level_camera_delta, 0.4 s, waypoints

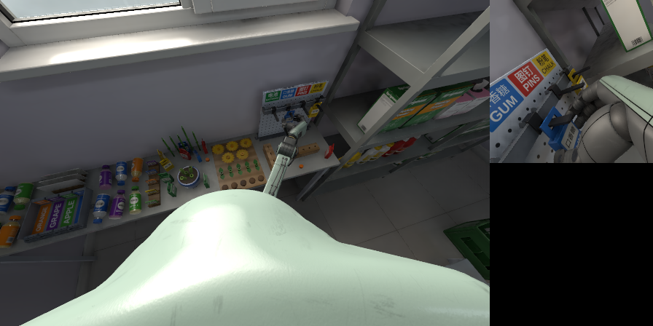R 245 649 650, -23 33 91, 97 -2 25, 46, tips 20 24 148, 31 90 150, 8 88 150, -14 50 71. Base. Camera 1679, 0 87 50, 100 0 0

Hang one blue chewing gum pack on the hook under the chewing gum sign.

R495501516500500500485t500506500i500497500m500495499r500501498 B500500500
